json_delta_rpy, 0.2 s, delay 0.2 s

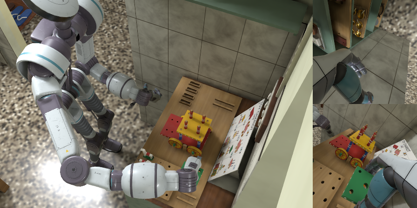R 753 -346 1031, 0 -1 -100, 14 99 -1, 95, tips 21 0 154, 33 116 155, 9 116 155. L 332 275 712, -44 83 -34, -71 -9 70, 56, tips 22 -19 153, 30 -96 155, 6 -96 154. Base. Camera 834 -949 2585, -19 50 -84, 95 31 -3

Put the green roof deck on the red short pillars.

{"right": {"position": {"x": -5.7, "y": 32.3, "z": 21.8}, "grip": 0.67}}
